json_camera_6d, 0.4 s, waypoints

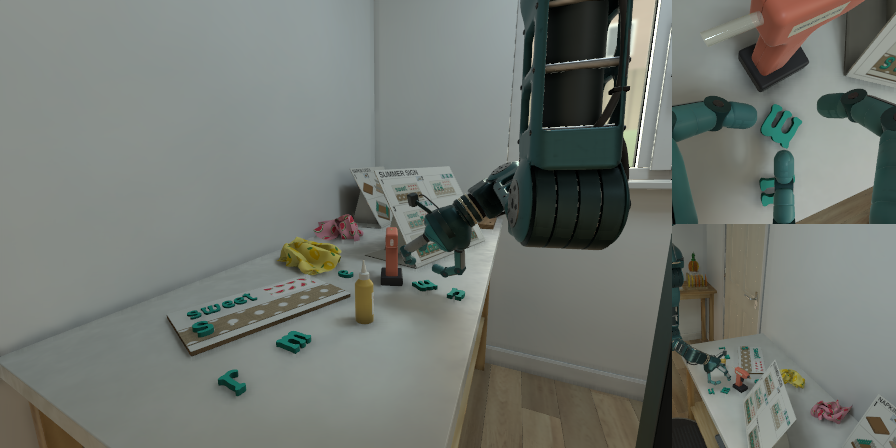R 193 83 711, -25 65 72, 92 -8 40, 52, tips 0 -33 136, 34 20 146, -27 15 137. Base. Camera 287, -3 -98 -19
{"arm": {"position": [0.193, 0.083, 0.711], "rotation": [-0.312, -0.756, 0.576, 0.915, -0.077, 0.395], "gripper": 0.052, "thumb": [0.000, -0.033, 0.136], "index": [0.034, 0.020, 0.146], "middle": [-0.027, 0.015, 0.137]}, "base": [0.000, 0.000, 0.000]}

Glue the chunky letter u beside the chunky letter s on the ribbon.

{"arm": {"position": [0.235, 0.107, 0.688], "rotation": [0.001, -0.445, 0.895, 0.997, 0.068, 0.033], "gripper": 0.047, "thumb": [0.000, -0.031, 0.137], "index": [0.030, 0.018, 0.140], "middle": [-0.028, 0.015, 0.136]}, "base": [0.000, 0.000, 0.000]}
